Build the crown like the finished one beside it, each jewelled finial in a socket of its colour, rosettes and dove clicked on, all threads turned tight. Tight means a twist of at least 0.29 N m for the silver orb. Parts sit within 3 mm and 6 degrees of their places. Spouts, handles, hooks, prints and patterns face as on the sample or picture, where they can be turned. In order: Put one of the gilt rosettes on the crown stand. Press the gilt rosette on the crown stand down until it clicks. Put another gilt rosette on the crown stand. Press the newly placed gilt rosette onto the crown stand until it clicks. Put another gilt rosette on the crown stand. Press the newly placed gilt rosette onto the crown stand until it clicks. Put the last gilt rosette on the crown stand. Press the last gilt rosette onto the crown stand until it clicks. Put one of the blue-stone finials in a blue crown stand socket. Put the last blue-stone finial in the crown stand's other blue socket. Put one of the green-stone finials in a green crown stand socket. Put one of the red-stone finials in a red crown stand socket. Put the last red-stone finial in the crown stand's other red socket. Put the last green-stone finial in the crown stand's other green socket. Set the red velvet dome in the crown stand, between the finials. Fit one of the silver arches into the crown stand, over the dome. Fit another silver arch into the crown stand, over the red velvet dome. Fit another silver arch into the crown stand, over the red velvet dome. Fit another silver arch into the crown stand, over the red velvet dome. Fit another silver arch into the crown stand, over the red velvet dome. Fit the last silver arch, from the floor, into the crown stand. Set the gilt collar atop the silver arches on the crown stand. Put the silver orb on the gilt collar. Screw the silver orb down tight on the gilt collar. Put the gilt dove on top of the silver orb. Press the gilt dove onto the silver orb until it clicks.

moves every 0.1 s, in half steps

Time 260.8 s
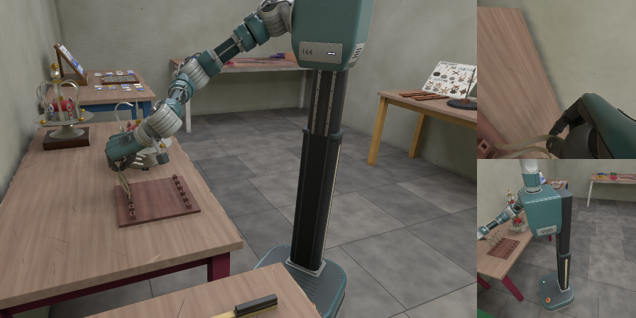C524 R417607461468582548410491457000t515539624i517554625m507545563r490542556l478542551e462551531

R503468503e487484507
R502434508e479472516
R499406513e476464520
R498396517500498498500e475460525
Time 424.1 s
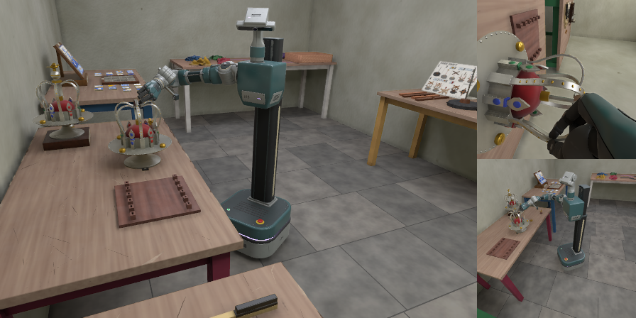C524 R394594587426555461539488409000t513539623i517552625m507545563r490543556l478541551e408584707

hold
R504508499
R502510500
R502512500t508522491
R502512500
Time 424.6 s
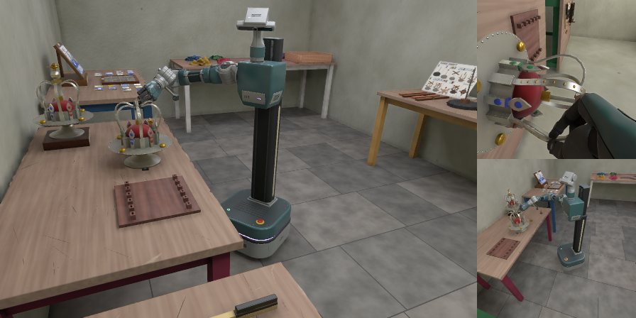C524 R394594587426555461539488409000t513539623i517552625m507545563r490543556l478541551e408584707

hold
hold
Rt504512496i502488495
Rt501500500i500499500
R502506500t500499500i500501500
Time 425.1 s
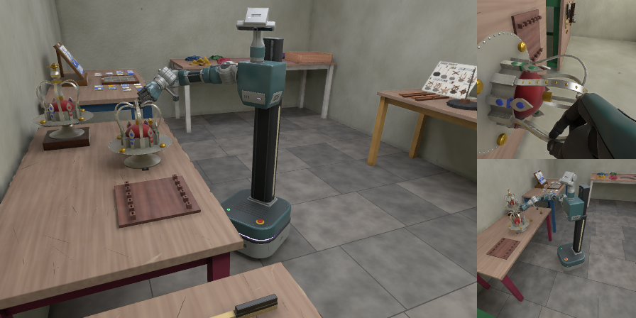C524 R394595587426555462539488409000t513538624i516553625m507545563r490543556l478541551e408584707

R502500500t501499500i500502500
R504494501t501499500i500502500
R505492503t501498500i500503500
R510490506t501494500i499507500m500499504r500498504l500500502
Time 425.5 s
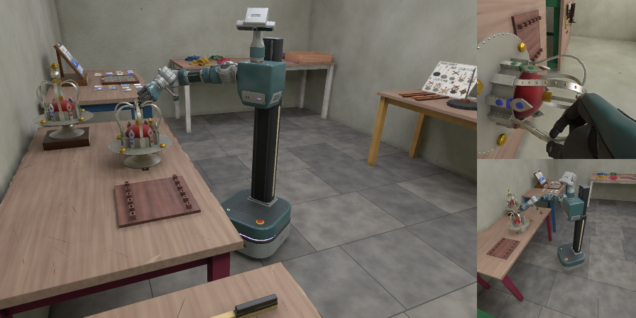C524 R394595587426555462539489409000t514535624i517556625m507545563r490543556l478541551e408584707

R515486509t501495500r500499503l500499503
R524478515t501497500i499505500m500499508r500498507l501498506
R532470519r500499504
R531456517r500500504l500500503
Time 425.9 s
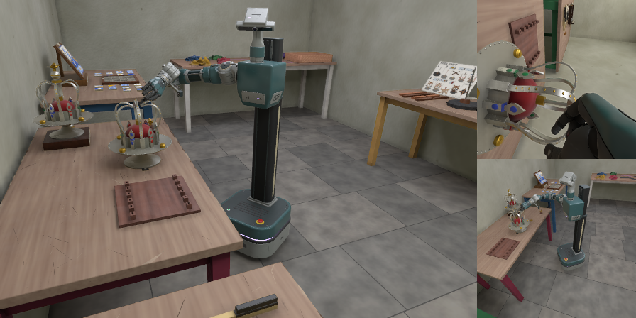C524 R399589591426555462539488409006t515531624i516562625m507543571r490541562l479539557e408582709

R524446513m499500502r500500502l500500502
R514450507m499500502r500500502l500500502
R507462502m500500502
R502478501m500500502r500499502
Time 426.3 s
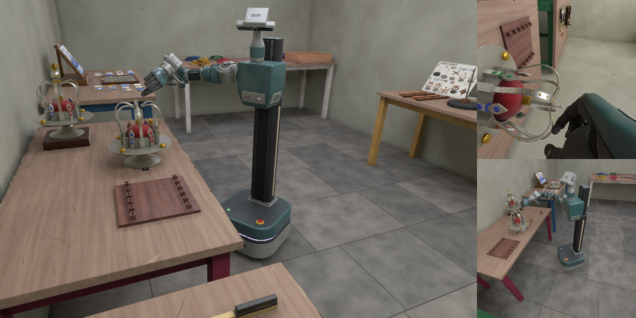C524 R401580592426555462539489409006t515531624i516562625m506543573r490541565l478539559e408580707

hold
Rm500501501
Rl500500501
Ri500501500
Rt500496502i499507502
Rt500483503i499521503
